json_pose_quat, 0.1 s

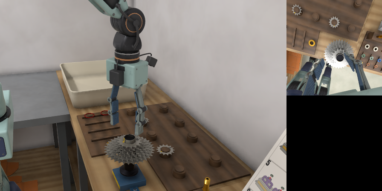R 399 -108 185, 0 -1 -100, 52 -86 0, 76. Base. Camera 171 -753 574, 36 84 -41, 93 -38 3
{"arm": {"position": [0.399, -0.108, 0.185], "rotation": [0.003, 0.964, 0.268, -0.001], "gripper": 0.076}, "base": [0.000, 0.000, 0.000]}

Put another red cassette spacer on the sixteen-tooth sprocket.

{"arm": {"position": [0.395, -0.057, 0.184], "rotation": [0.001, 0.972, 0.234, -0.005]}}
